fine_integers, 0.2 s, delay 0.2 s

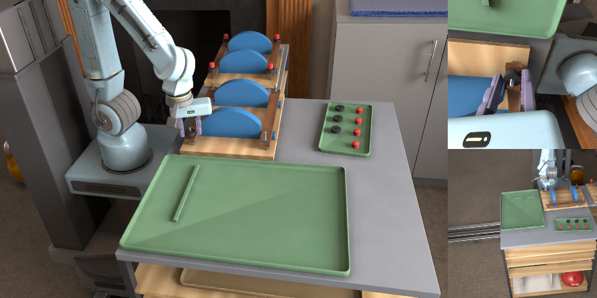R 302 -95 59, 0 0 -100, -95 -32 0, 33. Base. Camera 638 -971 654, -21 79 -58, 98 21 -6
30153,-9509,5929,-25463,18359,-68,3300,0,0,0

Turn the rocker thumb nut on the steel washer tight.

30609,-9828,5933,-28203,13788,-60,0,2,-5,0
